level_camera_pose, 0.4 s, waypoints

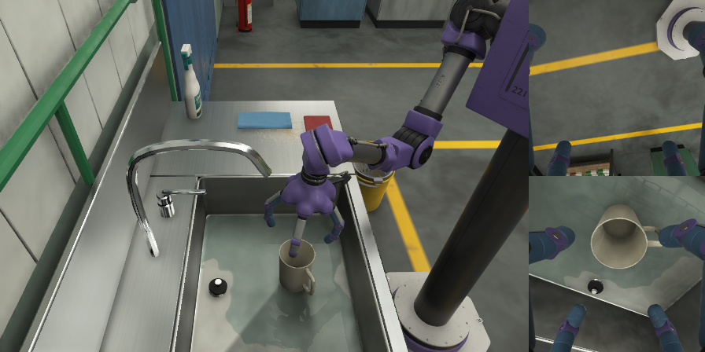R 100 773 633, -10 99 -3, -27 -6 -96, 131, tips 0 -75 179, 75 0 179, 0 75 179, -75 0 179. L 608 482 228, 0 100 0, -58 0 82, 195, tips 0 110 179, 110 0 179, 0 -110 179, -110 0 179. Camera 1674, 1 68 73, 100 -1 0
R525693408490599497473494404131t500500500i500500500m500500500r500500500 L652620307500600500442500582195t500500500i500500500m500500500r500500500

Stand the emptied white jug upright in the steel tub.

R525688408490599498472495404131i500500501m500500501
